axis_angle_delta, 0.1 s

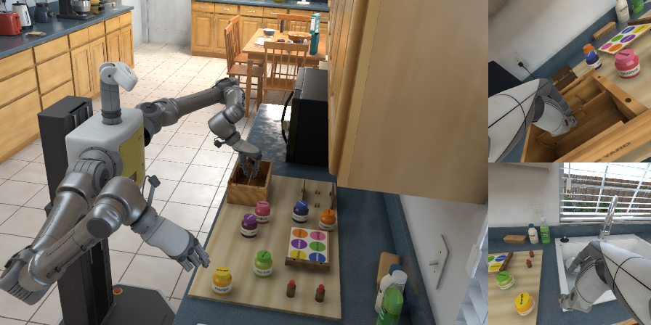R 487 -540 224, 24 44 -86, 88 -47 0, 31, tips 13 18 134, 17 83 135, 7 47 81, -11 43 72. L 525 159 80, 11 0 -99, -99 0 -11, 0, tips 18 -44 133, 18 -58 135, 7 -49 68, -11 -47 60. Base. Camera 706 -1369 907, -12 89 -45, 98 16 6

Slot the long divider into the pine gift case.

right position: 0.0 0.0 0.0; gripper: 3.1; thumb: 0.0 0.0 0.0; index: 0.0 0.0 0.0; middle: 0.0 -0.1 0.0; ring: 0.0 0.0 0.0
left position: 0.1 0.0 -1.7; rotation: -0.06 -0.84 -0.53 0.1; gripper: 0.0; thumb: 0.2 -2.7 -1.4; index: 0.6 2.8 -1.6; middle: 0.0 0.0 0.0; ring: 0.0 0.0 0.0
base: 0.0 0.0 0.0
